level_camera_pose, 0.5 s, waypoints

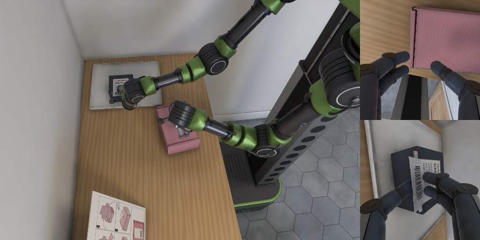R -236 1029 780, -43 54 72, -7 -82 57, 10, tips 0 -15 145, 12 12 147, -12 12 147. L 45 951 546, 14 99 2, -28 2 96, 30, tips 0 24 146, 12 -23 147, -12 -23 147. Base. Camera 1123, 4 85 53, 100 -4 0
R441757445457554572493418557010t500500500i500500500m500500500 L511738387514599502472502596030t500500500i500500500m500500500 B500500500

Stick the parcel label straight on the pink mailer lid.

R441756445457554572493418557000t500508500i500492500m500492500
